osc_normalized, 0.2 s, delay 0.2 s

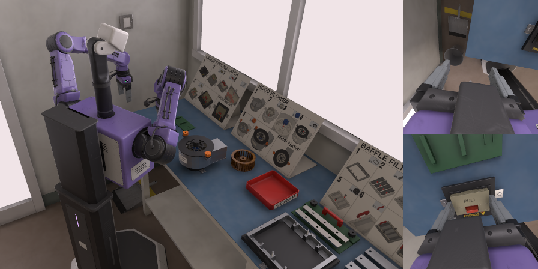R 468 52 40, 0 0 -100, -41 -91 0, 83. L 461 312 123, 0 0 -100, -39 -92 0, 94. Base. Camera -725 -915 983, 71 44 -55, 54 -84 4

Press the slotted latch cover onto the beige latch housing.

[-0.004, -0.003, 0.021, 0.000, 0.000, 0.000, -1.00, 0.000, 0.000, 0.000, 0.000, 0.000, 0.000, -0.99, 0.000, 0.000, 0.000]
